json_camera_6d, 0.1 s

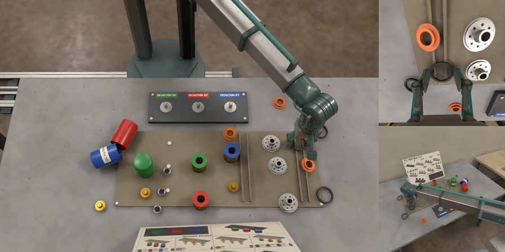R 355 51 1231, 2 42 91, -100 1 2, 53. Base. Camera 1167, -2 -42 -91
{"arm": {"position": [0.355, 0.051, 1.231], "rotation": [-0.003, 0.907, -0.420, -1.000, 0.005, 0.018], "gripper": 0.053}, "base": [0.000, 0.000, 0.000]}

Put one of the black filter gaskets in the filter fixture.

{"arm": {"position": [0.355, 0.049, 1.224], "rotation": [-0.003, 0.908, -0.420, -1.000, 0.006, 0.018], "gripper": 0.047}, "base": [0.000, 0.000, 0.000]}
